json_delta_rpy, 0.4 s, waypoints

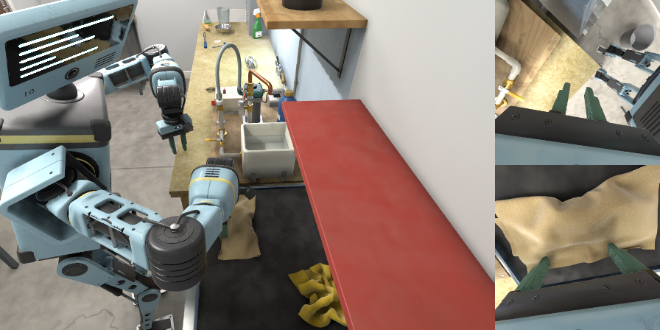R 383 -275 18, -1 0 -100, -34 -94 1, 108. L 327 25 100, -1 -1 -100, -99 -12 1, 28. Base. Camera 223 -810 746, 30 68 -67, 91 -41 0

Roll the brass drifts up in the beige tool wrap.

{"right": {"position": {"x": -0.3, "y": 0.0, "z": -1.9}, "rotation": {"roll": 0.0, "pitch": 0.0, "yaw": -0.1}}, "left": {"position": {"x": 0.0, "y": 0.0, "z": -0.1}}}
